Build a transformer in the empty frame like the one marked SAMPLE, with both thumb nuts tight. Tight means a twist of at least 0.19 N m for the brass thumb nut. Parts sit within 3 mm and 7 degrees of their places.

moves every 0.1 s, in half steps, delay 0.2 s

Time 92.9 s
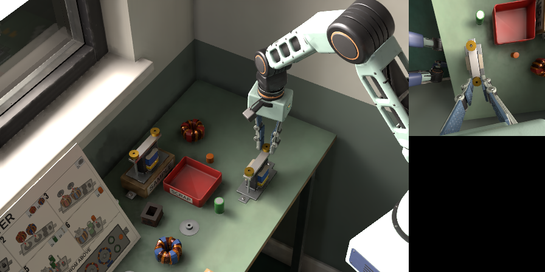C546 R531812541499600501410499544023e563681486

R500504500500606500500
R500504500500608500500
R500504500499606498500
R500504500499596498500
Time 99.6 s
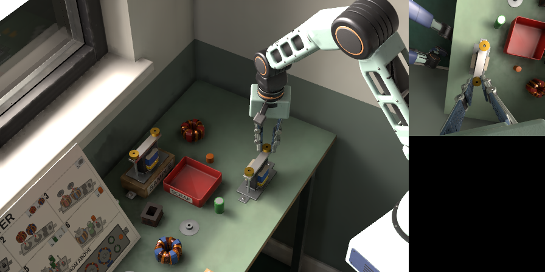C546 R531813541499600501401499511022e565681488

R499502498499600498500
R499502498499602498500
R500502500499602498500
R500502500499602498500
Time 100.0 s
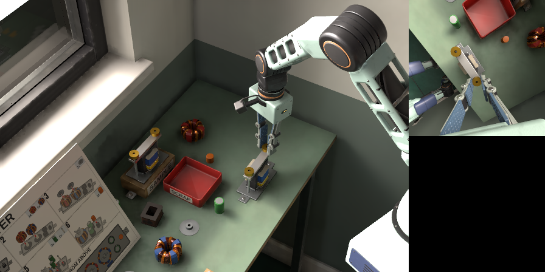C546 R531813541499600500444499583022e559683483

R500502500500602500500
R500502500500594500500
R500502500499558498500
hold
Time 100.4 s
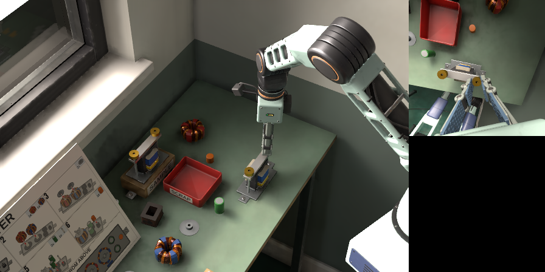C546 R531813541499600500519500598022e554686478

hold
hold
R500502500500486500515
R500502500500468500508
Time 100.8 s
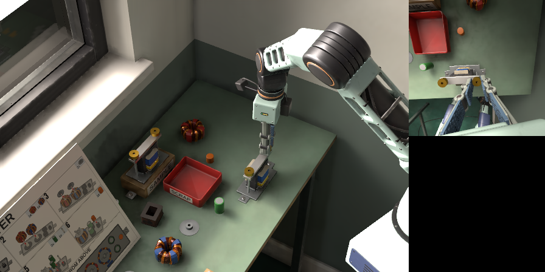C546 R531813541499600500535500594022e551687476

R500500500500436500500
R500498500500408500500
R500500500500394500500
R500500500501394502500
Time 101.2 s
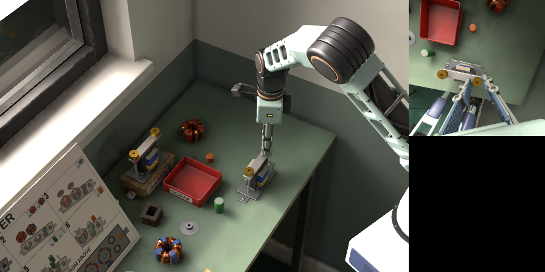C546 R531813541499600500509500600031e553686478

R500500500501394502500
R500498500500392500500
R500500500500394500500
R498500501500394500500
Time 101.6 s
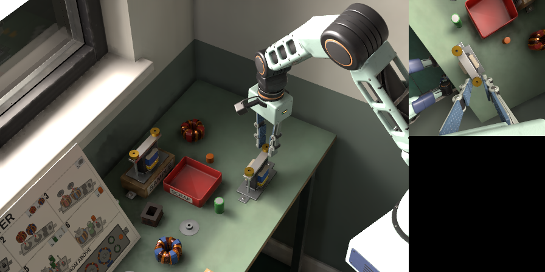C546 R531813541499600501427499568031e560683483

R500500500500396500500
R500500500500396500500
R500500500500392500500
R500500500500394500500
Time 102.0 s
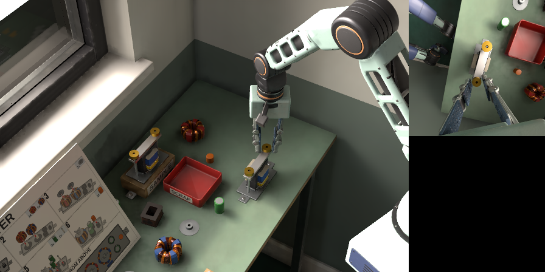C546 R531813541499600501400500493031e565681489

R500500500500396500500
R500500500500396500500
R500500500500394500500e518498516
R500500500500392500500
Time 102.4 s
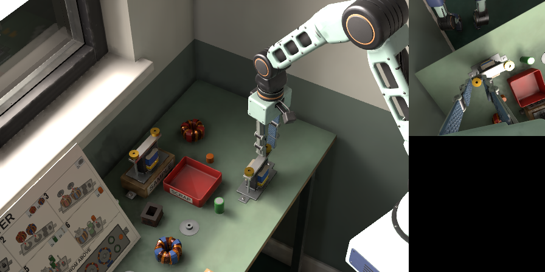C546 R531813541500600501436500423031e571680494

R500500500500394500500
R500500500500392500500
R500500500498396501500
R500500500498394501500
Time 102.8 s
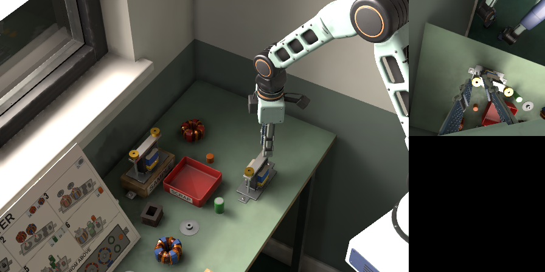C546 R531813541499600501513501401031e575680498

R500500500501394502500
R500500500501394502500
R500500500500392500500
R500500500500394500500
